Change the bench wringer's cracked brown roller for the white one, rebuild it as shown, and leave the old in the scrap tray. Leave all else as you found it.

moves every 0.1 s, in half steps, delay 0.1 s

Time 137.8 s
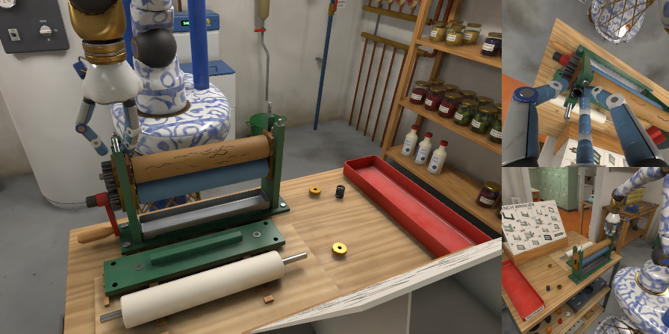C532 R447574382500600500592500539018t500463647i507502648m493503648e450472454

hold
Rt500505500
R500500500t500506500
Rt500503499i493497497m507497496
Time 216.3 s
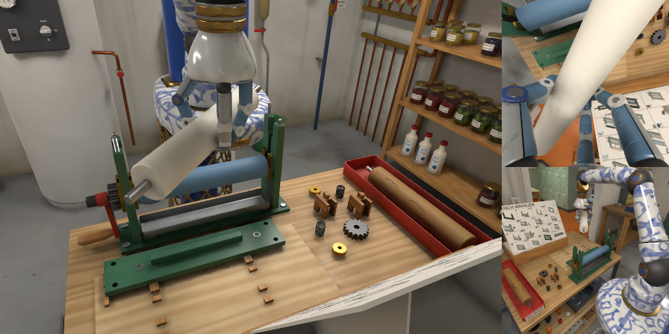C532 R495556361500600499597500477025t500449646i505504646m495504646e464487438

R518494570504418501500
R520494571502418500500
R518494570502416500500e485474546
R518492570501416502500
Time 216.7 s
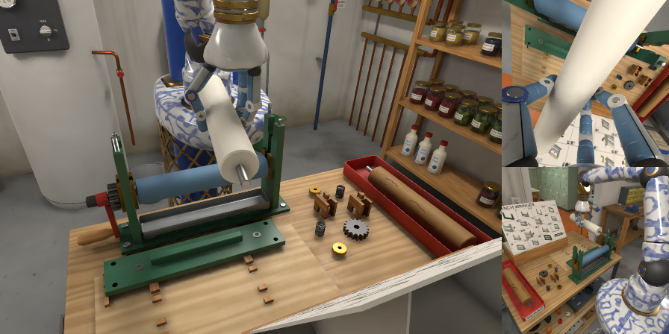C532 R499556377501600499592500539025t500449646i505504646m495504646e461480448

R516492568501418502500
R518494570502418500500
R518494570502416500500
R518494570502416500500e500480549
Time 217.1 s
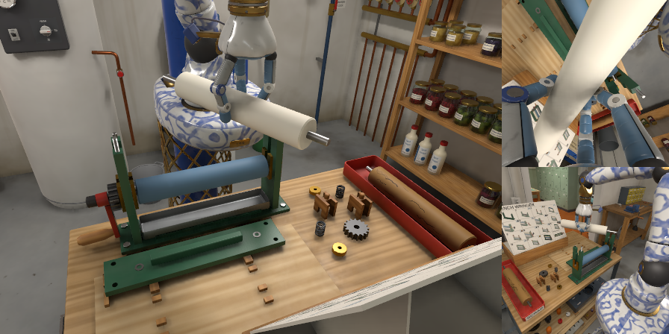C532 R502556390501600500558500582025t500449646i505504646m495504646e460476457

R520492571502416500500e503482552
R518492570500418502500e514480559
R518494570500420500500
R517496564502426500500e489492536
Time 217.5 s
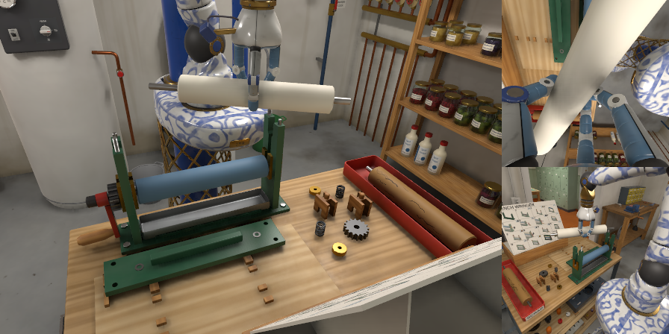C532 R506556407500600500490500600025t500449646i505504646m495504646e462471472

R511496548502444500500e454506501
R505492528500466500500e446512487
R503492513500484498500
hold
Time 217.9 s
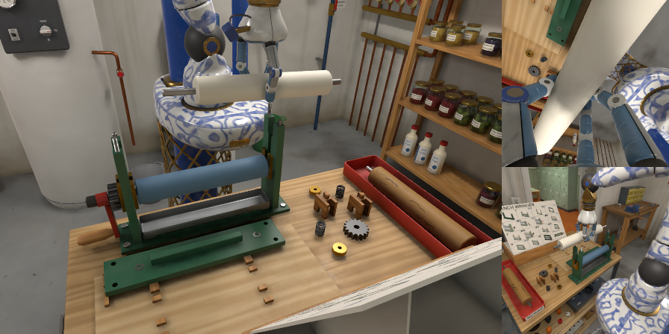C532 R508556415499600500462500592025t500449646i505504646m496504646e455472472

hold
R500494498498500500500
R500494500
hold
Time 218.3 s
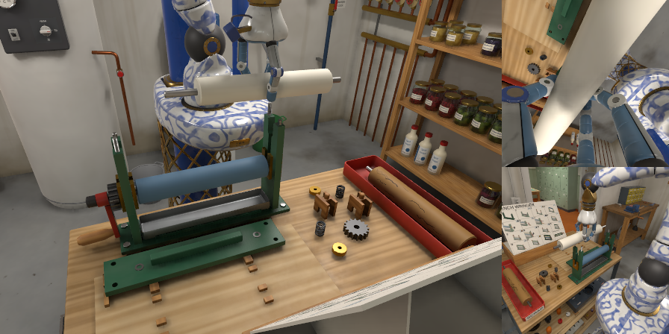C532 R508556415500600500461500592025t500449646i505504646m496504646e454472471

hold
hold
B500493500
B500482500
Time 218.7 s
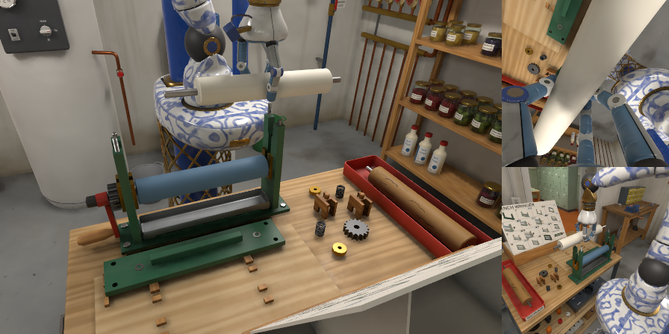C532 R508556415500600500461500592025t500449646i505504646m496504646e454472471

B500470500
B500461500
B500456500
B500455499
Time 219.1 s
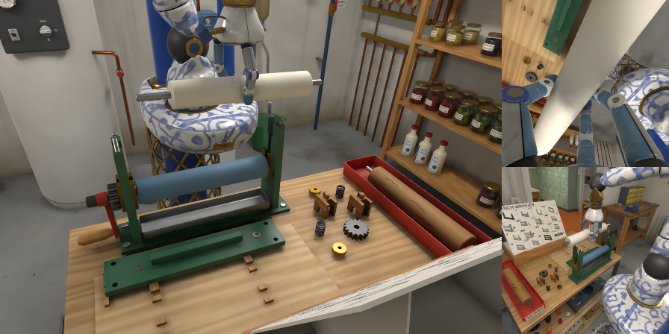C532 R495556409500600500461500592025t500449646i505504646m496504646e443472467

B500457499
B500463500
B500473500
B500486500
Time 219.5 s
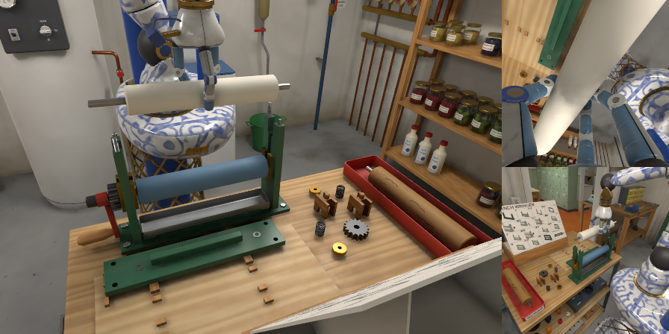C532 R477556402500600501461500592025t500449646i505504646m496504646e423472458

hold
hold
hold
hold
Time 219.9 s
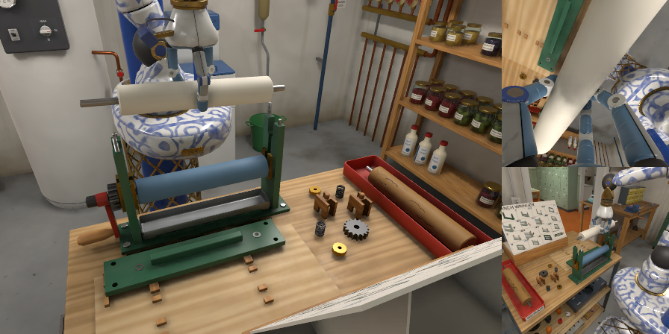C532 R477556402500600500461500592025t500449646i505504646m496504646e422472458

hold
hold
hold
hold
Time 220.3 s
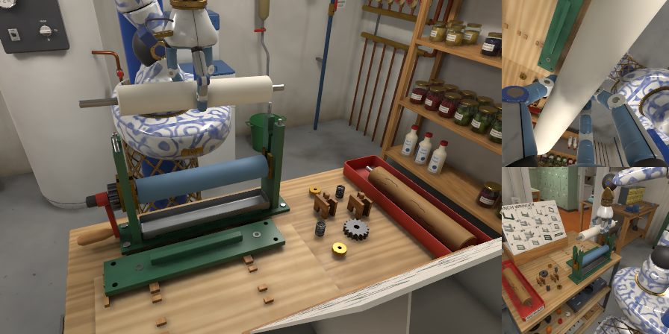C532 R477556402500600500461500592025t500449646i505504646m496504646e422472458

R500502500
R500512500499500498500e487506485
R500526498499500496500e478512472
R501540496501500494500e485514469
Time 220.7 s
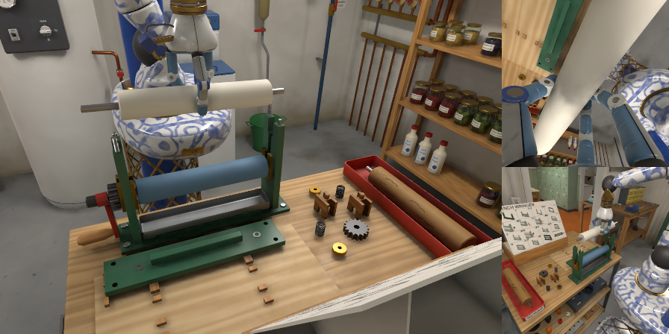C532 R477560401501600501461500592025t500449646i505504646m496504646e420474455

R500554498
R502560499
R502562500497500497500
R500558500
